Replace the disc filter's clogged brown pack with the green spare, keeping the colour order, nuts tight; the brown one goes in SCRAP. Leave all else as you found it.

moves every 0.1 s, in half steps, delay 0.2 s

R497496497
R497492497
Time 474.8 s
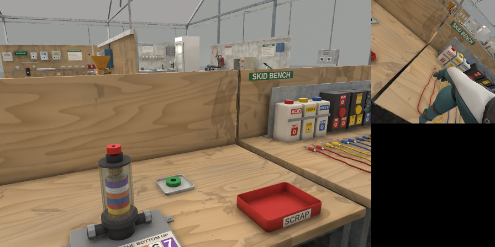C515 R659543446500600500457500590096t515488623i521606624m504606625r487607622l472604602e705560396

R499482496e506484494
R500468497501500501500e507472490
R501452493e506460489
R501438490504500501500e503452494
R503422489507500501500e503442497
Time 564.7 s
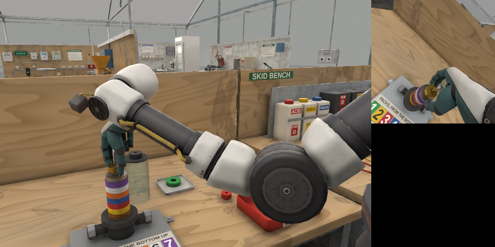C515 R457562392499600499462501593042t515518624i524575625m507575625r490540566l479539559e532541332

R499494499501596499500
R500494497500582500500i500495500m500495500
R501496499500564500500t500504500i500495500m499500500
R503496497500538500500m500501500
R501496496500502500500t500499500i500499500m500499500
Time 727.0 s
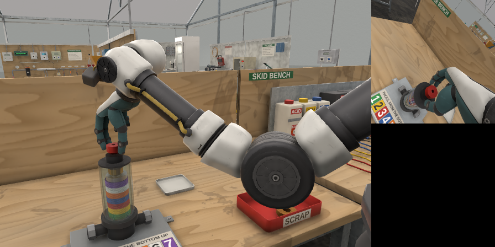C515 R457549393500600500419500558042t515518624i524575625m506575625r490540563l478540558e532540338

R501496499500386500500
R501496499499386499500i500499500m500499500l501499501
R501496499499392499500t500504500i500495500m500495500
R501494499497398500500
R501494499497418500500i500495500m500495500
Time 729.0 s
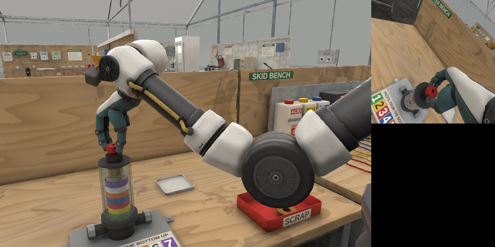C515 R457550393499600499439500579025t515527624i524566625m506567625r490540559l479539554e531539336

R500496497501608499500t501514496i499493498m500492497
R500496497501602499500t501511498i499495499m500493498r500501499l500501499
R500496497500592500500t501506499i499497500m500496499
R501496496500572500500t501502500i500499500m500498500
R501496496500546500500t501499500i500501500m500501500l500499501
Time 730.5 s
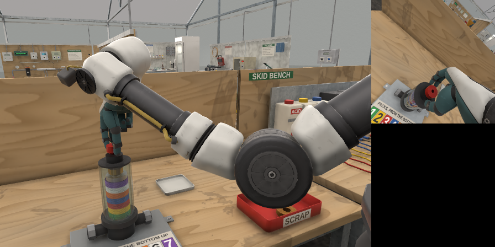C515 R457550393500600500444500583042t514518624i524575625m506575625r490540563l479539557e529537334

R501498499500386500500
R501496499500386500500r500501501
R501496499500384500500
R501496499499388499500t501504500i500495500m500496500
R501496499499394499500
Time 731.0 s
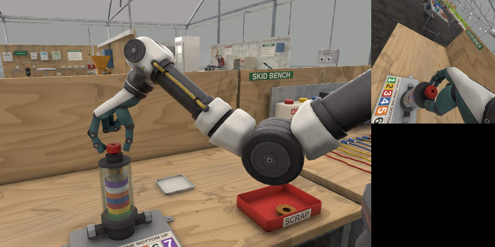C515 R457550393500600501401500483042t514518624i524575626m506575625r490540565l478539560e536536356

R501494499497404500500t500504501i500494500m500496501
R503496497497426500500t500503501i500495500m500496501
R503494497500446500500t500504500m500495500
R504496496500470500500t500502499i499498499m500499499
Rt500508498i499494499m500497499r500500499l500501499
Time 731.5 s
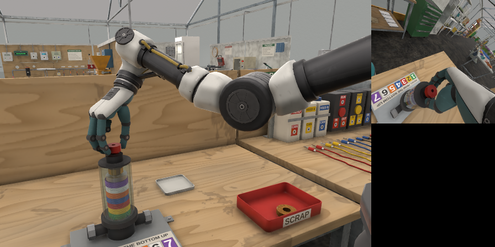C515 R456550393500600500438500422031t515523625i524569626m506570626r491541566l479539560e529519365

Rt501515496i499491497m500494497r500500497l501500497
Rt502522493i499487496m500489496l501501497
Rt503522493i498486496m500489496r499500497
R503496497500512500500t503523493i498485496m500488496r499500497l501500498
R503494497501530501500t503522493l500500498
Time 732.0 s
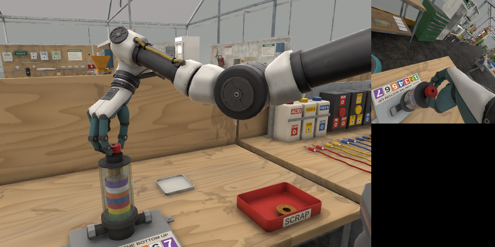C515 R457550393500600500445500417025t515528623i524568625m506568625r490541562l479540557e527514366

R503494497503552500500t503521493i498486496m499489496r500500497l500500498
R503496497500570500500t503518495i497488497m499491497l500500498
R503496497500588500500t504516495i498489497m499492497r500501497l500501498
R501496496500602500500t504514496i498490497m500493497l500501498
R501496496500610500500t504513497i498490498m500494498r500501498l500501498
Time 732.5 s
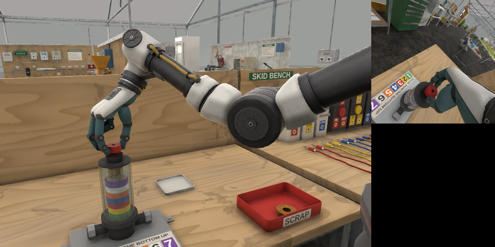C515 R457550393500600500411500455025t514528624i524568625m506567625r490541558l478540553e535530361

R501496496500616500500t503512497r500501499
R500496494500616500500r500501499l500501499
R500496494501614499500m500495498r500501499
R500496494501614499500t503511497i499491497r500501499
R500496494501614499500i499491498m500496499
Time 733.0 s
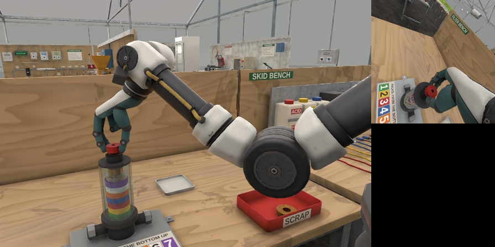C515 R457550393499600499410500543025t515527624i524568626m506567625r490542556l478541551e536540346

R499496496501614499500t503510498i498492498
R499496496501612499500t503513497i498491498m500495499
R497496494501608499500m500495498
R499496496500600497500
R497496497499586499500t502508498i499495499m500497499
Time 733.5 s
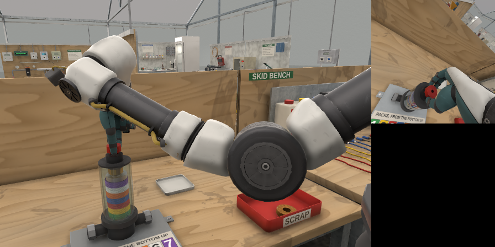C515 R457550393499600500499500600025t514526624i524567626m506566625r490543556l478542551e524531333

R497496497500564500500t501501500i500499500m500499500
R499496496500536500500t501498500i500502500m500502500
R500496497499500499500t502496500i500504500m500504500
R501496496499464499500t502493500i500508500m500507500r500499501l500499501
R503496494499432499500m501507500r500497503l500500503
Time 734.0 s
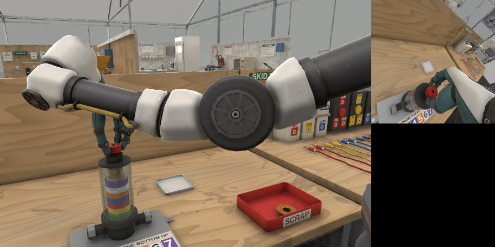C515 R456550393499600501545500589029t513525624i524569626m505569625r490543556l478542551e517518336

R503496494501412499500i500503499m501504500r500498506l500499504
R506496497501398499500t500499500
R504498499500392500500r500500503l501498505
R503496500500388500500r500500502l501498503
R501496499501388501500r500500502l501499503
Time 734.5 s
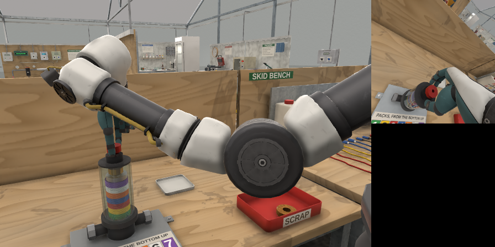C515 R457550392500600500475500597042t515518624i524575625m506576625r490540562l478540555e525533332

R501496499501384501500r500500502
R501496499500384500500r500500502
R501496499500384500500r500500502l500500501
R501496499500386500500
R501496499499384499500
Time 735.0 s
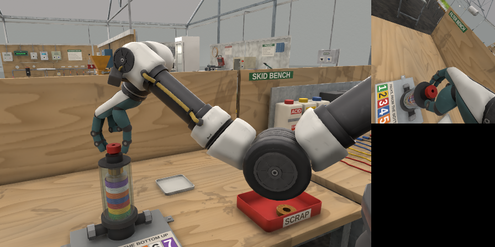C515 R457550393500600501402500519042t515518624i524575625m506576625r490540565l479539559e536540349

R501494499499386499500t500504500i500493500m500495500
R501494499497396500500i500491500
R500496497497410500500t500504500i500496500m500495500
R503494497500432500500t500503500i499501500m500495500
R503494497500458500500t500503500m500496500
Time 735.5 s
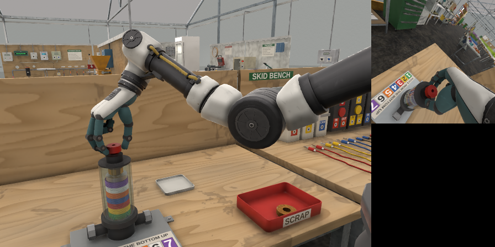C515 R456550393500600500429500430033t515522624i524569625m506571625r490540566l479539560e531522364

R503496497500496500500t500503500
R503496497500528500500t500503500i500501500m500501500
R504498496500556500500t500504499i500498500m500497499l500500499
R504496496500576500500t501510498i500495499m500493498r500500497l501500497
R503496494500594500500t502511497i500494499m499492497
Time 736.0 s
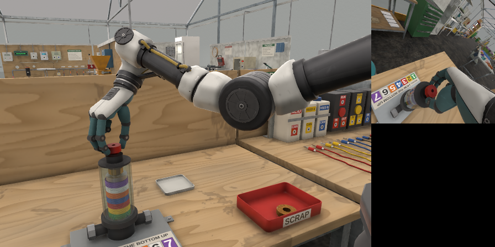C515 R457550393500600500432500427030t515525624i523571625m506569625r490540566l479539560e529519365

R501496496501606501500t502513497i499493499m499490497r500500497l501501497
R501496496501614501500t502516496i499492499m499489496r500500497l501500497
R500496494500614500500t502519495i499492498m500488496r500500497l500500498
R499496496500616500500t502520493i499491497m500487495r500500497l500500498
R499496496500614500500t503523493i499489497m500485495r500500497l500500498
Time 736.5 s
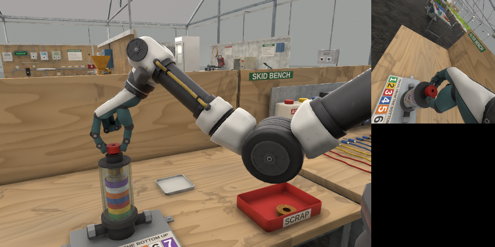C515 R457550393500600500402500520025t515527624i524568625m506568625r490540561l479539555e536540349

R500496497501616499500t503522493m499486495l500501498
R499496496500614497500t503521494i498491498r500501498l500501498
R499496496501612499500t502519495i498492498m499488496
R499496496501612499500t502516496i499494499m500490497l500501499
R499496496501606499500t502515496m500491497r499501499
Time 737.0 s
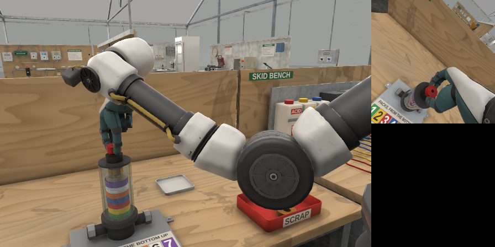C515 R457550393500600499457500590025t515527624i524567625m506567625r491540558l479540552e530538334

R497498497500596500500t501513497i499495499m500492497
R499498499499578499500t501506499i499498500m500496499
R500496497499558499500t501500500i500501500m500499500r501499501
R500496497499524499500t502498500i500502500m500502500
R501498496499490499500t502496500i500504500m500504500
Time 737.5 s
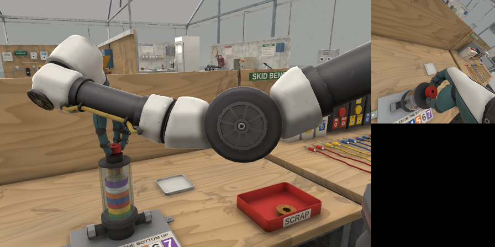C515 R456550393500600501543500590027t513526624i523568625m506568626r490541557l478541551e517519336

R501498496500454500500t501493500i500507500m500507499r500500502l500499501
R504498496500424500500i500505500r499500504l501497503
R506496497500406500500r499499504l500498505
R504496499500396500500t500499500m500501500r499501504
R503496500501390499500r500501503l500500502
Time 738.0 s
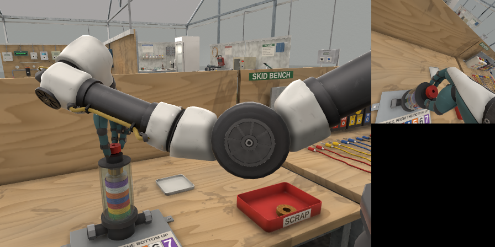C515 R456550392500600499499501600041t515519624i523575625m506576625r490540561l479539555e523531333

R501496499503388500500r500501503l501500502
R501496499501388501500r500500502
R501496499500386500500r500500502l500500502
R501496499500386500500
R501496499500384500500l500500501
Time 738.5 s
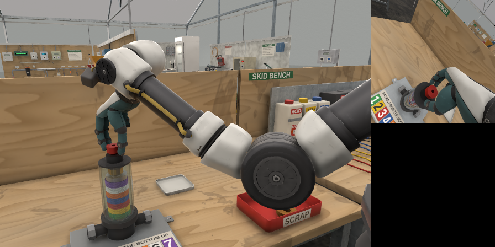C515 R457550393500600500414500551042t515518624i523575625m506576625r490541565l479539558e534541341

R501496499500384500500
R501496499499386499500
R501494499499390499500t500505500i500495500m500495500
R501494499497400500500
R503494497497416500500t500505500i500495500m500495500
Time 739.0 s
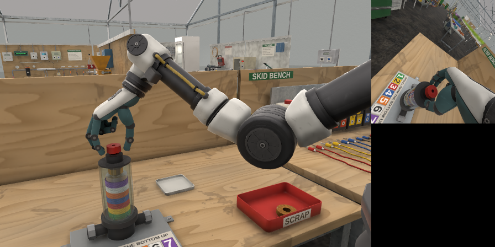C515 R457550393500600501408501461041t515519624i523575625m506576625r490541566l479539559e536534358

R501494496500438500500t500504500i500495500m500495500
R503496497500462500500t500504500m500496500
R503496497500482500500t500501500i500498500m500499500
Rt501510497i500494498m500496498r500500498l500501499
Rt501520494i499489497m500491496r500500497l501501497
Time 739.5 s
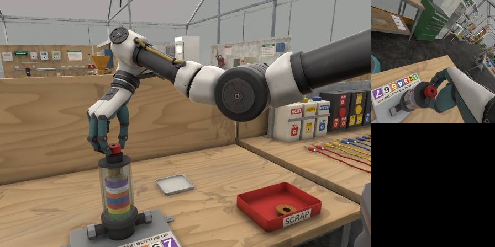C515 R456550393500600500445500417029t515525624i523569626m506568626r490541566l479539559e527514366

Rt502521493i499488496m500490496
R504496496500508500500t502521494i498486497m500489497r500500497l501501498
R504496496500522500500t502520494i498486496r500500497l500500498
R504496496500542500500l500500498
R503496497500564500500t504517495i499489497m499491497r500500497l500500498
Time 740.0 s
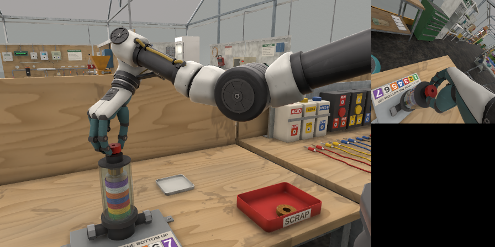C515 R456550393500600500439500421025t514528624i524568626m507567625r490541562l479540556e528517365

R503496497500580500500t505514496i499491497m499493497l500501498
R503496497501596499500t505512497i499492498r500501497l500501498
R503496494501608499500t504511498i498492498m500495498l500501498
R501496493501616501500r500501498
R501496493501616501500i498491498l500501499
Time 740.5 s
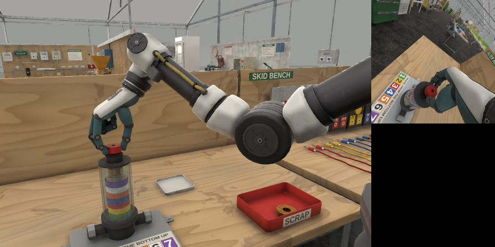C515 R457550393501600500401501483025t514527624i524568625m506567625r490541558l478541552e537536357

R500496494500614500500t504512497i499491498r499501499
R500496494501616499500t504511497
R500496494501616499500
R497496494501614499500t503509498i499492498r500501499
R497496494501612499500
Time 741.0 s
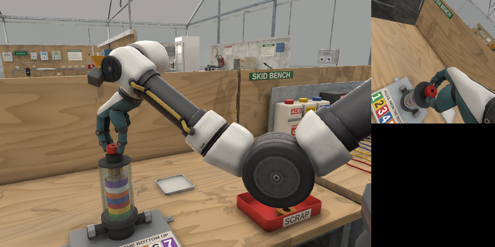C515 R457550393500600499429500570025t515527624i524568626m506567625r490542556l478542551e533540339

R496496496501608499500t504510498m500496499
R496496496501602499500
R496496496501592499500t503509498i499494499m500497499
R497496497501572499500t501504499i500498499m500499499
R497496497500550500500t501499500i500501500m500501500
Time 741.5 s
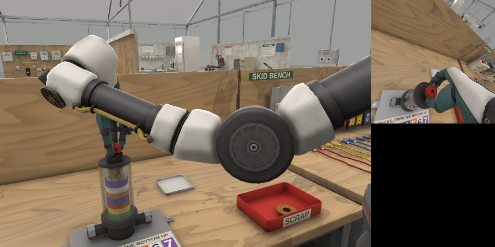C515 R457550393500600500526500597025t514527624i524567625m506566625r490543556l478542551e520524335

R499496496500512500500t501497500i500504500m500503500
R500494497500478500500t502495500i500505500m500504500
R501496496500444500500t502493500i500506500m500507500r500499502l500500502
R501496496500418500500t501495500m500507500r500498506l501498505
R504496496501402499500m500503500r500499504l501497505
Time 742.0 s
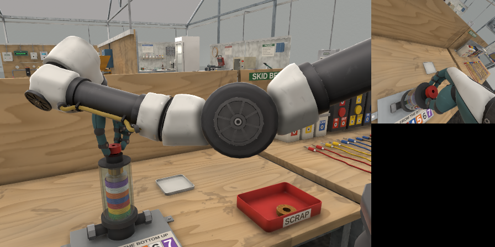C515 R456550393499600500527500596036t515521624i524573625m506572625r490543556l478542551e519524335

R504494499501396499500r500497504l501498505
R504496499500390500500i499500500r500498504l500500503
R501496499500388500500l500500502
R501496499501386501500l500500502
R501496499501384501500r500501501
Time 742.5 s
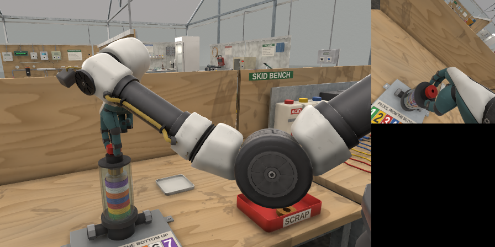C515 R457550393500600499446501584042t515518624i524575625m506575625r490539563l478539558e529537334

R501496499500386500500r500501501
R501494499500386500500r500501501
R501496499500386500500
R501496499499384499500t500503500i500497500m500497500r500500501
R501496499499394499500t500505500i500495500m500496500
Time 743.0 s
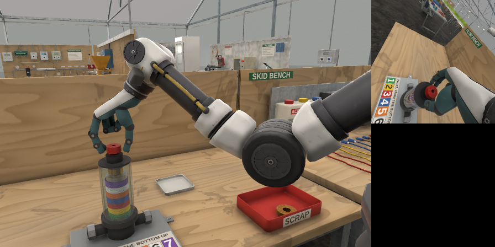C515 R457550393500600501401500485042t515518624i523575625m506575625r490540566l478539560e537536356

R501494499497402500500m500496500
R501494499497422500500t500504500i500495500m500496500
R503494497500446500500t500503500i500495500m500496500
R504496496500480500500t500503500i501500500m500496500
R503496497500514500500t500499500i500499500m500501500
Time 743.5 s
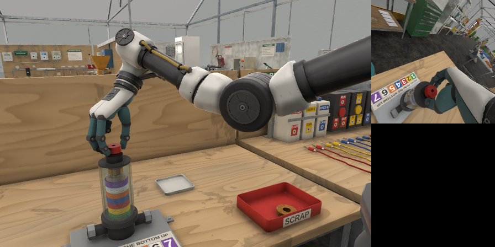C515 R456550393500600500441500420030t515524624i524569626m506569625r490540566l478539560e528516365

R503496497500546500500t501508498i499495499m500497499r500500498l501500499
R503496497500570500500t501515497i499491498m500494498r500500497l501500497
R503498497500588500500t501513497i499492498r500500497
R501496496500602500500t501513497i499491498m500493498r500500497l501500497
R500496494500610500500t502514496i498491497m500492497r500500497
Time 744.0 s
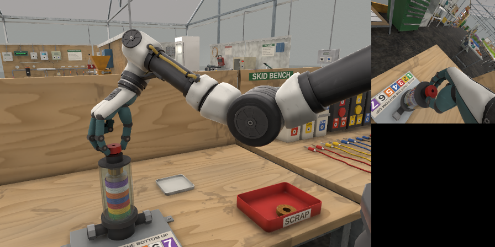C515 R457550393500600500412500453026t515527624i524568625m506568625r490540563l479539557e535530362

R501496496500612500500t502516495i498490497m500491497r500500497l500500498
R501496496500616500500t502519495i498488497m499489497r500500497l500500498
R500496497501616499500t503520494m499489496l500500498
R500496497501616499500r500501497l500501498
R500496497501614499500t502518495i499489497m500491497l500501498
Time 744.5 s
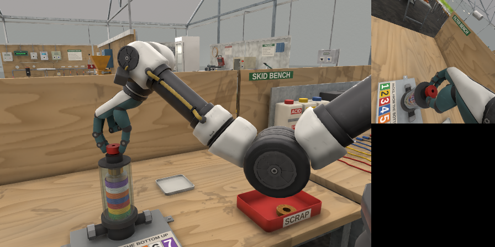C515 R457550393500600499414500551025t515527624i524567625m506567625r490540559l479539554e534541342

R500496497501614499500t502516495i499490497m500492497
R499496496501610499500t501515496i499491497r500501499l500501499
R499496496501608499500t501513497i498493498m500493498l500501499
R500496497501600499500t502513497r499501499
R500496497500588500500t502509498i499496499m500496499r500501500
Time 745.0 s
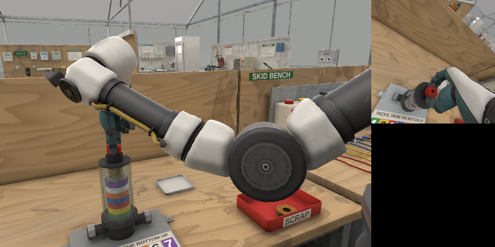C515 R456550393500600500498500600025t514526624i524566625m506567625r490541557l478541552e524531333

R500496497500566500500t501502500i500499500m500499500r500500501
R500496497500540500500t500499500i501501500m500501500r500499500l500500501
R501496496500502500500t501497500i501503500m500503500r500499500
R501498496500468500500t501494500i500507500m500506500r500500501l500499501
R503498497500436500500t501493500i499507500m500506500r500499504l500500501
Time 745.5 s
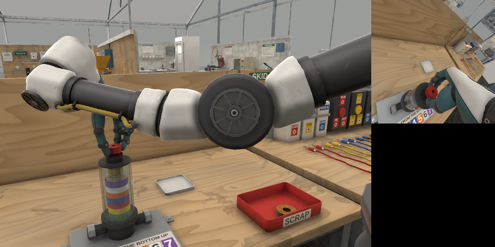C515 R456550393500600500543500590029t514525624i525568625m506570625r490541557l478541552e517518336

R503496497500412500500t501496500l501498503
R506496497500400500500m500501500r500500506l501498504
R504496499500394500500
R503496500500388500500r500501503l501499503
R501496499501388501500r500500502l500500502
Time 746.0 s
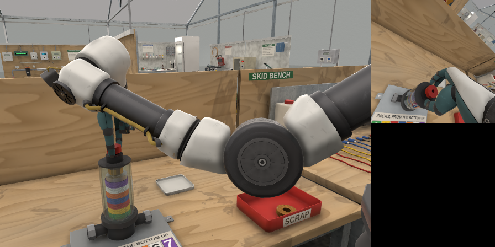C515 R457550392500600499467501595041t515519624i524575625m506575625r490540563l479539556e527536333

R501498499501386501500l500500502
R501496499501384501500r500500501
R501496499500384500500l500500501
R501496499500384500500
R501496499499384499500
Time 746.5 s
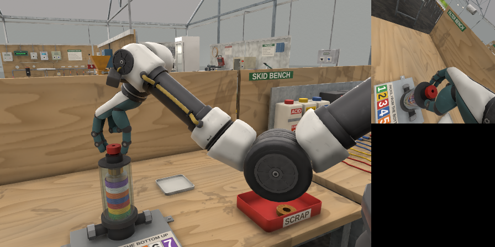C515 R457550393500600501402500521041t515519624i524575625m506575625r490540566l479539559e536540348

R501496499499388499500t500504500i500495500m500495500
R501494499499396499500
R503496497499408501500t500504500i500495500m500495500
R503494497499430501500t500503500i500495500m500495500
R501496496500452500500t500503500
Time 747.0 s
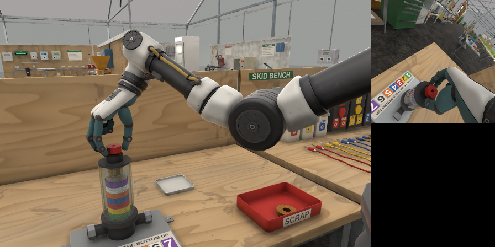C515 R457550393500600500428500431033t515522624i524570625m506570625r490541566l478539559e531523364

R501494496500474500500t500503501i500499500m500499500
Rt500499500i500498499m500499499
R504496499t500509498i499494499m500494498r500500499l501501499
Rt501518494i499489497m500490496r500500497l501501498
R503496497501504499500t502521494i498487497m500488496l501500497
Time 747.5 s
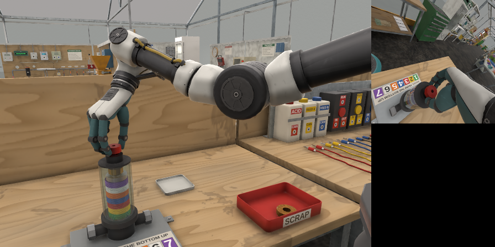C515 R456550393500600500445500416028t515525624i524569625m506567625r490541565l479539559e527514366

R503496497501516499500i498487497m500488496r500500497l500500497
R503496497500534500500t502518495m500489496r500500497
R504496499500556500500t502517495i499489497m500490496l500500498
R504496499500574500500t502513497i499491498m500492498r499500497l501501498
R503496497500592500500t503511498i499493498m500493498l501501498
